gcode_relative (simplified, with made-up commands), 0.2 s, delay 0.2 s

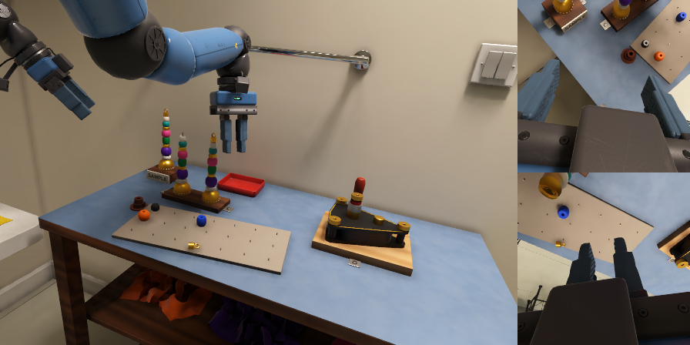R 565 -223 182, -13 -16 -98, 78 -63 0, 24. L 464 120 230, 45 -45 -77, -70 -71 0, 94. Camera -67 -547 399, 86 35 -36, 41 -91 10

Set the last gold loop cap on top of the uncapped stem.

T1 G91 G1 X-9.2 Y-4.5 Z-8.6 A-1.6 B1.5 C-7.6 S24.2
